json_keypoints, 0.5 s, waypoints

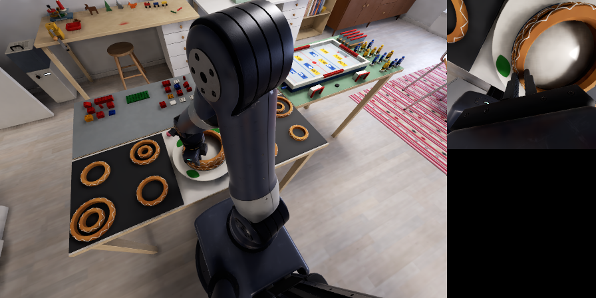R 357 84 81, -1 0 -100, 82 -57 0, 14. Base. Camera 5 126 694, 50 -22 -84, -40 -92 0
{"arm": {"points": [358.2, 84.8, 200.7, 343.2, 93.9, 80.8, 371.2, 74.6, 80.6]}, "base": [0.0, 0.0, 0.000]}

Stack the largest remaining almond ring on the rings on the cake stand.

{"arm": {"points": [357.9, 84.8, 199.5, 339.3, 97.1, 79.5, 375.4, 71.8, 79.4]}, "base": [0.1, 0.1, -0.001]}
